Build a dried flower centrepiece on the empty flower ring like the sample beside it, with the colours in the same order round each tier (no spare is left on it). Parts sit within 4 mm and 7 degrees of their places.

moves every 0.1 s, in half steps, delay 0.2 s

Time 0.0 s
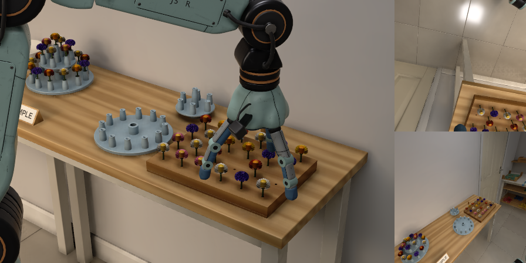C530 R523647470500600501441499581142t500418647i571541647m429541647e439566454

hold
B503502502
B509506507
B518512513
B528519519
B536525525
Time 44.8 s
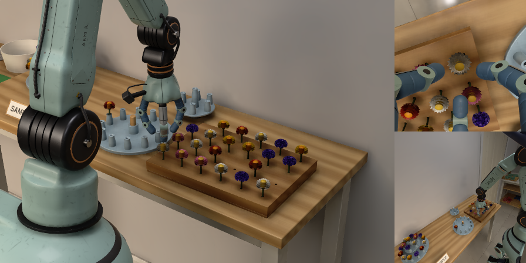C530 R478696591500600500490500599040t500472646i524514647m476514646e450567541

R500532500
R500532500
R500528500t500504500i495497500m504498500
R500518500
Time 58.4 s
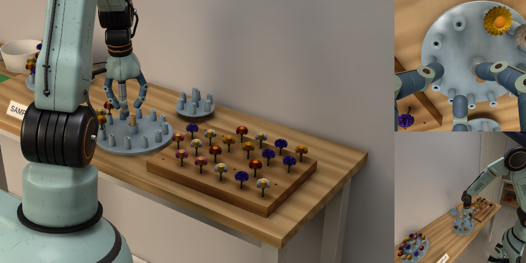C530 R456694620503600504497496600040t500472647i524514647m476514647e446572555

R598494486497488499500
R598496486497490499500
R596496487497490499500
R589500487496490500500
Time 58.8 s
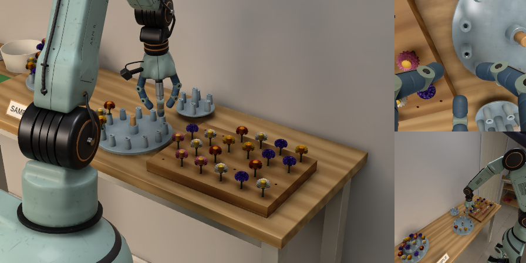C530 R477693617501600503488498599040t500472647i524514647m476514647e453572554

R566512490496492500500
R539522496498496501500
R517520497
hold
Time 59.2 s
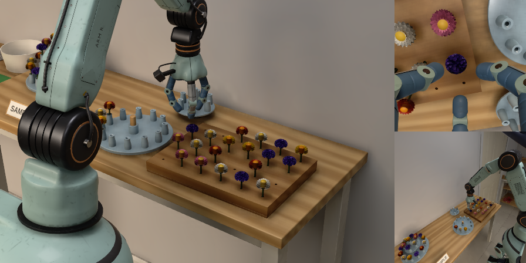C530 R494694615500600500482500598040t500472647i524514647m476514647e460575556

hold
R498510501
R498520501
R497528499
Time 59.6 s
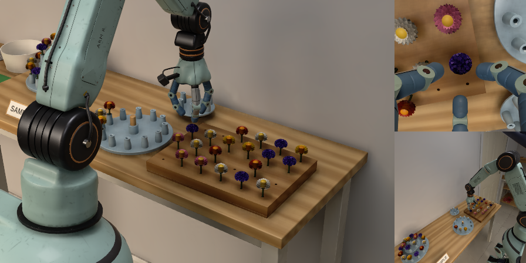C530 R495696615500600500482500598040t500472647i524514647m476514647e461577558

R497532499
R499532498
R500526500t500506500i495497500m504498500
R500516500
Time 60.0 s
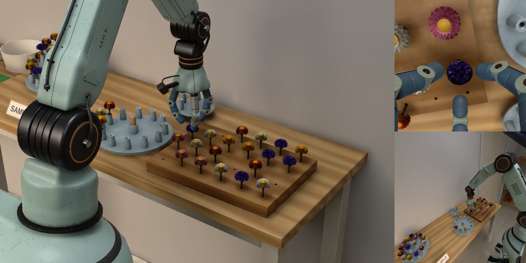C530 R495702615500600500482500598040t500472647i524514647m476514647e463578560

R500510500t500506500i495497500m504498500
Rt500506500i495497500m504498500
Rt500506500i495497500m504497500
Rt500502499i496498498m503498499
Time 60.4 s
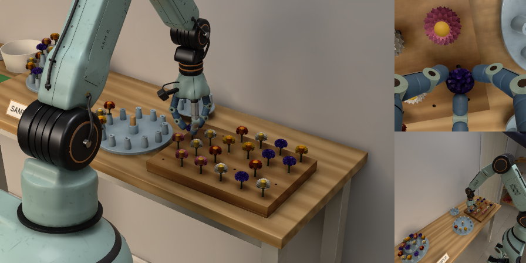C530 R495706615500600500482500598029t500478647i519511647m480512647e464580562

Rt500504498i492496496m507496497
R500498500t500504497
R500484500i494496497m506497497
R498468501
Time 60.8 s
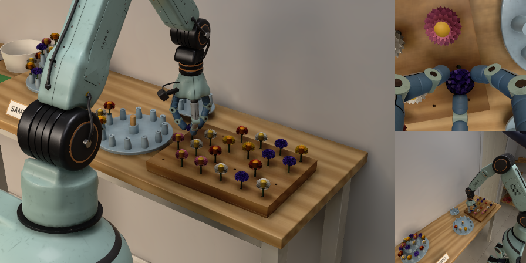C530 R495706615500600500482500598027t500479647i518511647m480511647e464580562

R488452500
R472442500500498500500
R439450502500492500500
R410464503498488501500
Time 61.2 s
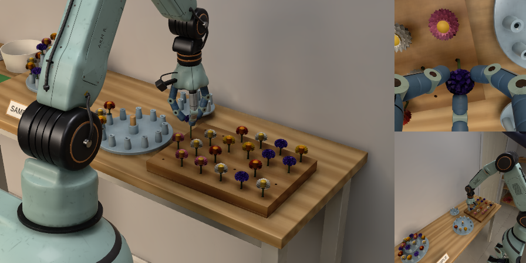C530 R493698615500600500482500598027t500479647i518510647m480511646e462577559

R395476502498486501500
R391484502500486500500
R389488503500486500500
R391490502499484503500
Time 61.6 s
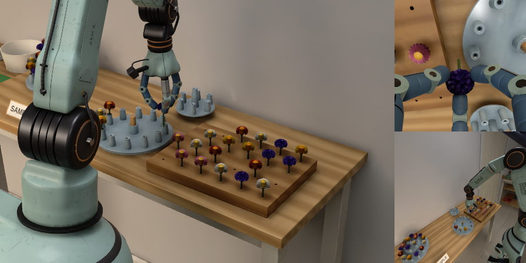C530 R474690615501600500473500596027t500479647i518510647m480511646e453572552

R394494503499484503500
R404500501501486502500
R432514502501492502500
R464524502499496503500
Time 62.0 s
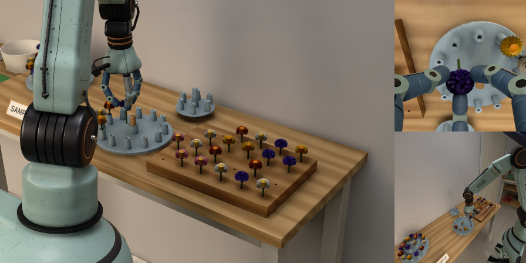C530 R450688615501600500462500593027t500479647i518510647m481511646e446569549

R488518502
hold
R499500498
hold
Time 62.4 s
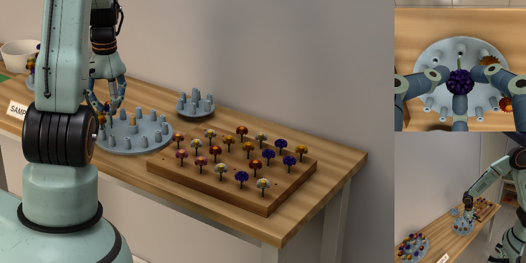C530 R443692615500600500460500591027t500479646i518510647m481511646e444570551

R500502500502500499500
R499506498508500498500
R495510496512500498500
R496514493511500499500
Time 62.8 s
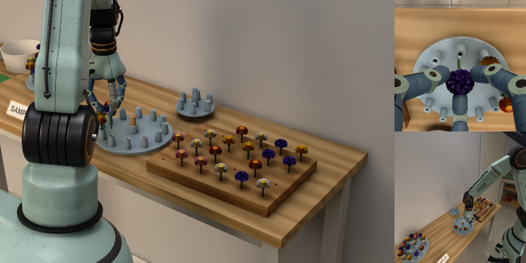C530 R443692615500600501460499592027t500479646i518510647m481511646e444570551

R498518497506500499500
R500520500
R500524500
R500528500
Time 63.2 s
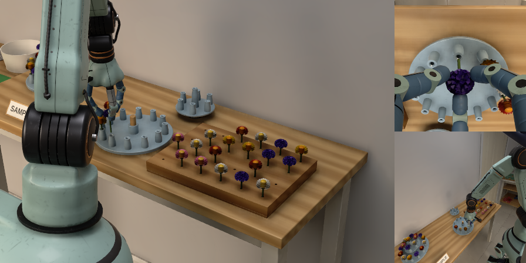C530 R442695614502600508460494591027t500479646i518510647m481511646e444569549

R500528500
R500526500
R500524500t500503499i495498498m504498498
R499516498t500501500i498499500m502499500
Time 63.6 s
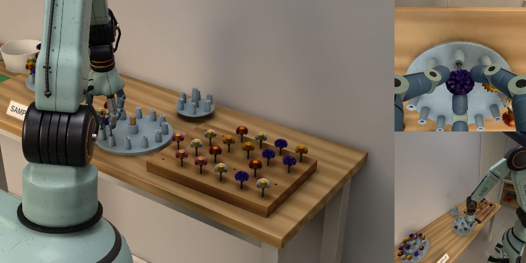C530 R443701614502600507460494591027t500479646i518510647m481511646e444571554

R500508500t500499500i501500500m499501500
Rt500497500i503501500m497502500
Rt500495500i504502500m496502500
Rt500494500i506503499m495503500
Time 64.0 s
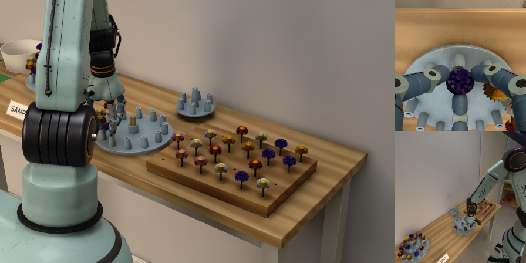C530 R443704614502600507460494591029t500478647i519511647m479512647e444572556

Rt500496500i504503500m498501500
Rt500499500
R500488500
R500472500498500501500
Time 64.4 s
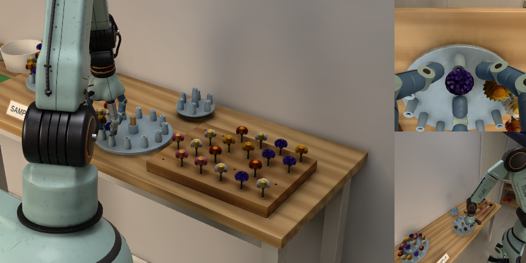C530 R443704614502600508460494591040t500472647i524514647m475514647e444572556

R512464493
R533462486498498501500
R558470477498494501500
R578480467498492501500
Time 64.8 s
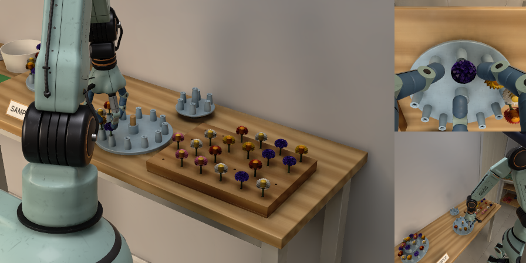C530 R444698613501600507459494591040t500472647i524514647m476514647e444570552

R590490461496490500500
R594494459496488500500
R593494461497488499500
R593494461496488497500
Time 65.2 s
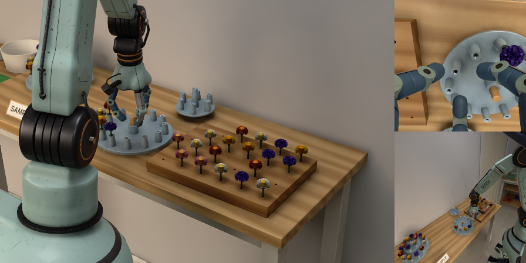C530 R462694606499600505453495588040t500472647i524514647m476514647e447568545

R592494460496488497500
R592494460496488497500
R595494460496488497500
R593496461496488497500
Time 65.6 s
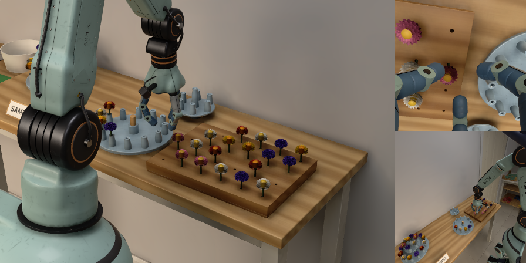C530 R482693598499600504446496584040t500472647i524514647m476514647e451568543

R590500463496488497500
R585504464496488497500
R563512474496492497500
R538522486497496499500
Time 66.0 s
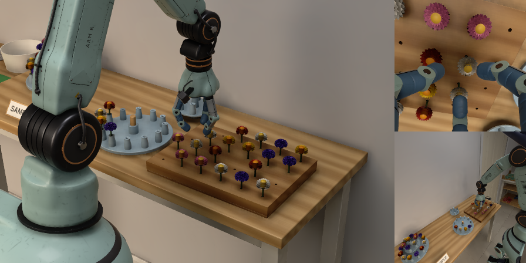C530 R502692590499600502438498578040t500472647i524514647m476514647e457569543

R518520495
hold
R500502500499500498500
hold
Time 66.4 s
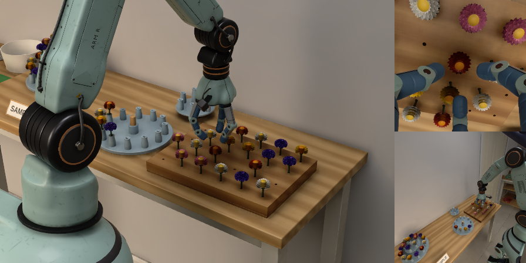C530 R510696587500600501436499577040t500472647i524514647m476514647e463572545

hold
R499506498
R499516498
R499526498
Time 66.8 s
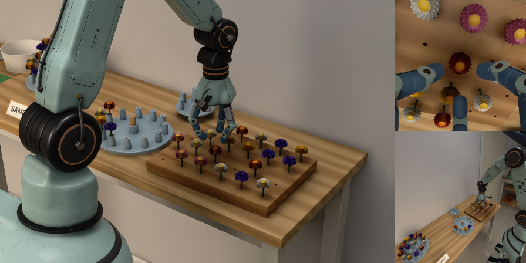C530 R509696587500600500436500577040t500472647i524514647m476514647e463572546

R500534500
R500534500
R500530500t500503500i497498500m502499500
R500520500t500506500i495496500m505498500
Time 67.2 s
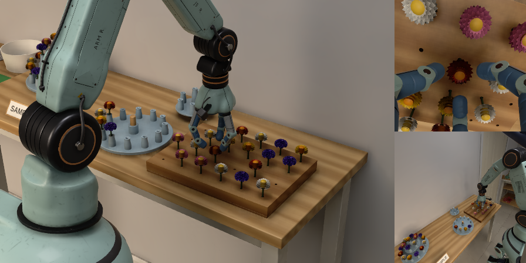C530 R509702587500600500436500577040t500472647i524514647m476514647e465574548

R500512500i495496500
R500504500t500506500i494497499m505497500
Rt500506500i494497499m505497500
Rt500501499i498499499m501499499
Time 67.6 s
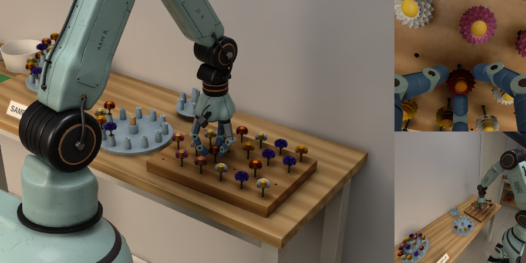C530 R509706587500600500436500577030t500478647i520511647m480512647e468575550

Rt500504498i494496497m505497497
Rt500505497i493496496m506496496
R500490500i494496497m506497497
R500476500m506497498
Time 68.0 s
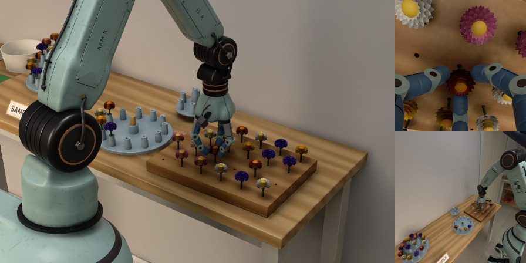C530 R509706587500600500436500577027t500479647i519510647m481511646e468575550

R500456500
R496438500
R483424507500498500500
R466418517500492500500
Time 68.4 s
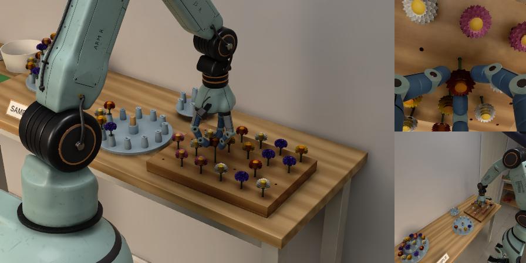C530 R509699587500600500436500577027t500479646i519511647m481511646e465573548

R444432527498490501500
R425454533498490501500
R414478539500490500500
R409494542501490502500
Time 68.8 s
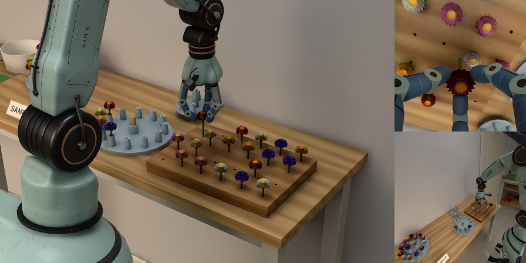C530 R500683591501600500432501573027t500479646i519511647m481511646e454568540

R407506543501488502500
R407514543501488502500
R407516543501490502500
R407518543501490502500
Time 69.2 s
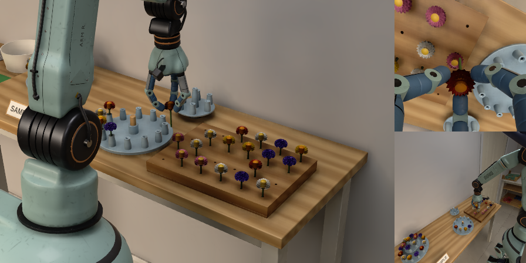C530 R480682599501600500426501567027t500479646i519511647m481511646e448566538

R412520543501490502500
R417524540499490503500
R439530530
R466534517501496502500
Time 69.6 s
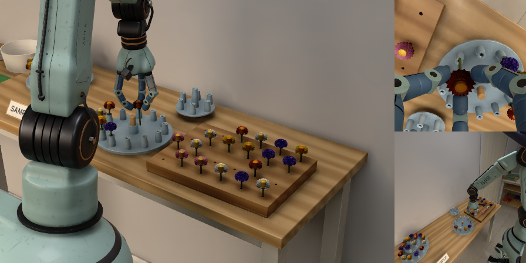C530 R460686608501600500421501561027t500479646i519511647m481511646e447567542

R487526505
hold
hold
hold
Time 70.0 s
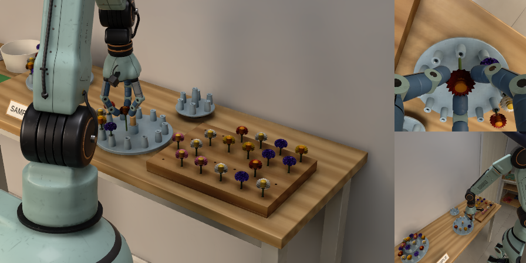C530 R453692611500600499419501559027t500479646i519511647m481511646e446569548

R500502500504500500500
R499502498509500500500
R500504496512500500500
R499508494512500500500
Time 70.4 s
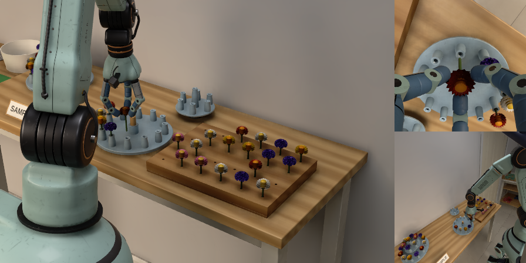C530 R453692611500600502419499559027t500479646i519511647m481511646e446569548

R498514497511500499500
R499518498507500501500
R499522498503500501500
R500524500
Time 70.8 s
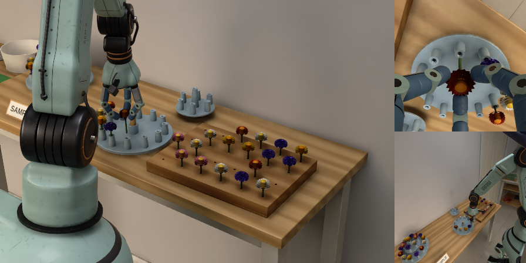C530 R453695610500599510419494559027t500479646i519511647m481511646e446568545

R500528500
R500530500
R500528500
R500524500t500503499i496497499m505498499
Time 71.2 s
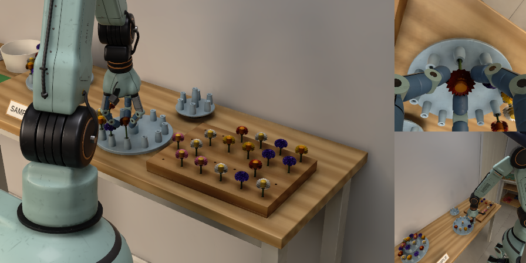C530 R453700610500599510419494559027t500479646i519511647m481511646e447569548

R500516500t500501500i499499500m502499500
R500508500t500499500i501501500m499500500
Rt500497500i502502500m497501500
Rt500495499i504503499m495502499
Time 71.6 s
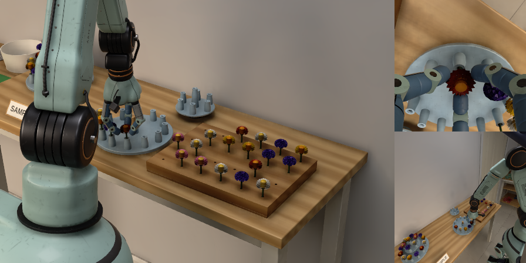C530 R453704610500599510419494559028t500479647i520511647m481512647e447571553

Rt500494500i504502500m495503500
Rt500496500m498502500
hold
R500490500
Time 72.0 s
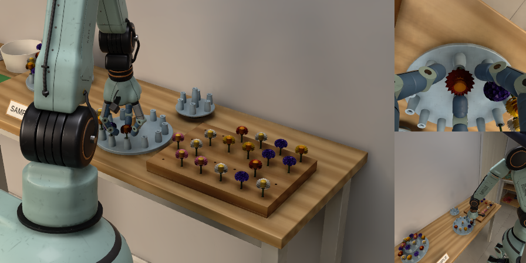C530 R453704610500599510419494559038t500473646i523513647m476514647e447571553

R500474500498500501500
R511464496497498502500
R529460490496498500500
R554468481496494500500
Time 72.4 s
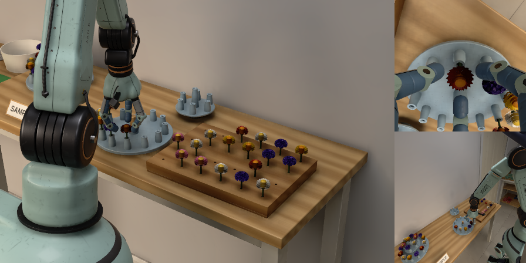C530 R453701610500600510419494559040t500472647i524513647m476514647e447570551

R575478474496488500500
R588486469495486498500
R590490468495484498500
R590490468495484498500
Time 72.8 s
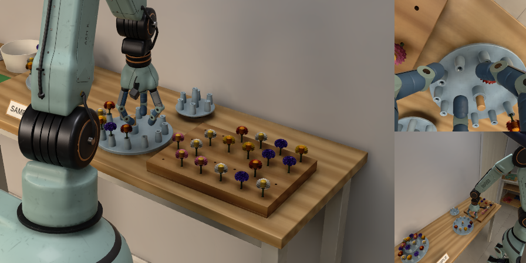C530 R469694605499600506415496553040t500472647i524513647m476514647e449568544

R592492469496484497500
R588496469496484497500
R582502470494486497500
R562512479494490497500
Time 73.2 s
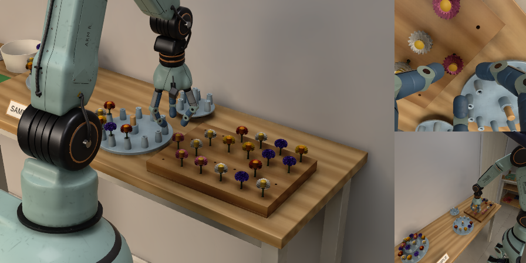C530 R486692599499600504410497543040t500472647i524513647m476514647e453569544

R535520489495494498500
R516518496
hold
hold
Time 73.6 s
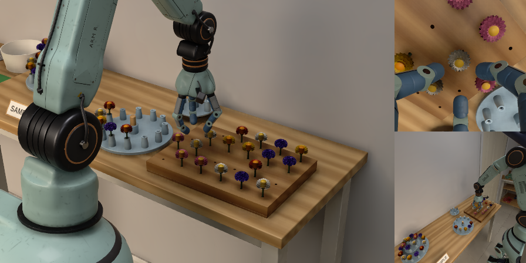C530 R498695595499600500407499537040t500472647i524513647m476514647e458571547

hold
R497510499
R498520497
R499528498
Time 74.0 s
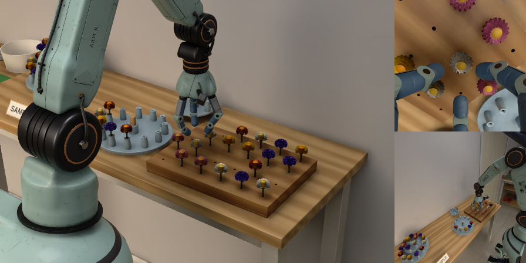C530 R498696595500600500407500537040t500472647i524513647m476514647e459571547

R499534498
R500532500
R500526500t500505500i495497500m504497500
R500518500
